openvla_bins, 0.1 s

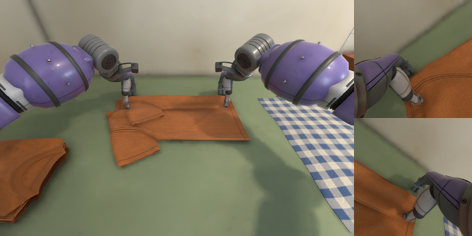R 175 -77 596, 0 77 64, 1 -64 77, 67, tips 15 5 124, 21 87 125, 4 88 125, -13 88 121. L -173 -73 592, 0 77 64, -1 64 -77, 70, tips 15 -2 124, 21 -87 125, 4 -87 125, -13 -87 122. Base. Head 0 39. Camera 1132, 0 -78 -63

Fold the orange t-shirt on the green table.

128 125 126 127 129 127 178 128 129 128 128 128 128 128 128 128 128 127 128 128 125 126 128 129 130 177 128 128 128 128 128 128 128 128 128 128 128 128 128 128 128 128 128
